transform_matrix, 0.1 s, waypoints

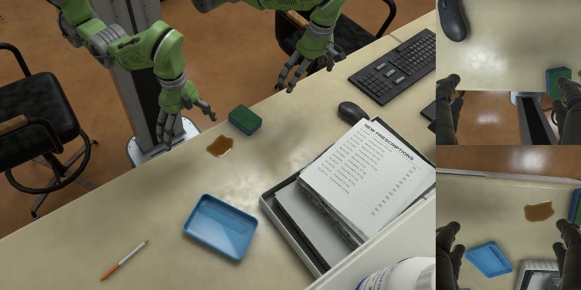R 536 -103 142, 20 3 -98, -9 100 1, 126, tips 18 -74 147, 18 74 147, -18 74 147, -18 -74 147. L 580 262 175, 0 0 -100, 0 -100 0, 126, tips 18 74 147, 18 -74 147, -18 -74 147, -18 74 147. Camera 993 -305 845, -44 29 -85, 55 84 0
right matrix: -0.975 -0.095 0.199 0.536 -0.091 0.995 0.030 -0.103 -0.201 0.012 -0.980 0.142; gripper: 0.126; thumb: 0.018 -0.074 0.147; index: 0.018 0.074 0.147; middle: -0.018 0.074 0.147; ring: -0.018 -0.074 0.147
left matrix: 1.000 -0.001 -0.001 0.580 -0.001 -1.000 0.001 0.262 -0.001 -0.001 -1.000 0.175; gripper: 0.126; thumb: 0.018 0.074 0.147; index: 0.018 -0.074 0.147; middle: -0.018 -0.074 0.147; ring: -0.018 0.074 0.147

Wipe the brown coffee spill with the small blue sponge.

right matrix: -0.952 -0.135 0.275 0.519 -0.124 0.991 0.057 -0.031 -0.280 0.020 -0.960 0.124
left matrix: 1.000 -0.001 0.000 0.580 -0.001 -1.000 0.001 0.262 0.000 -0.001 -1.000 0.175
